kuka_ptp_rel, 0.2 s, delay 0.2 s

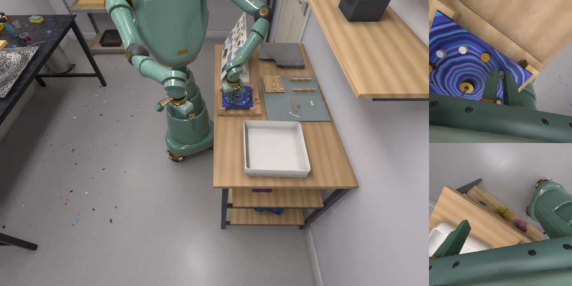R joints 65 3 -32 45 75 -127 -51, 599 -153 1058, 0 0 -100, -89 -45 0, 110. L joints 75 33 -115 91 91 -68 -97, 410 181 884, -2 0 -100, -4 -100 0, 11. Torso joints 471. Base. Camera 1249 -270 1797, -54 22 -82, 39 92 -2

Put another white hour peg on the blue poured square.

L: PTP_REL {A1 -0.65, A2 -0.39, A3 0.07, A4 -0.94, A5 -0.32, A6 0.45, A7 -0.45}
L: GRIP(5.7)
